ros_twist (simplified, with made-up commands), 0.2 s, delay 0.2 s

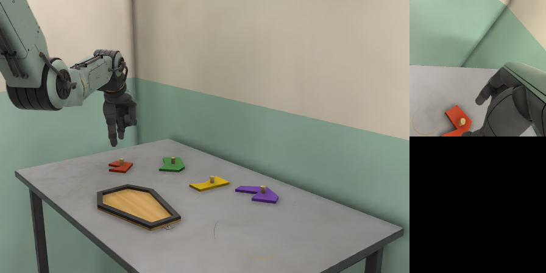R 696 324 99, -1 -1 -100, 87 50 -1, 35, tips 20 17 149, 20 90 150, 8 53 90, -13 48 80. Camera -254 -688 483, 78 57 -27, 59 -81 0

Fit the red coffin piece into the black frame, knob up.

twist: {linear: {x: 0.008, y: -0.001, z: -0.013}, angular: {x: 0.01, y: 0.02, z: 0.07}}
gripper: {position: 0.023}
thumb: {thumb_x: 0.000, thumb_y: -0.025, thumb_z: 0.000}
index: {index_x: 0.000, index_y: -0.017, index_z: 0.000}
middle: {middle_x: 0.000, middle_y: 0.000, middle_z: 0.000}
ring: {ring_x: 0.000, ring_y: 0.000, ring_z: 0.000}
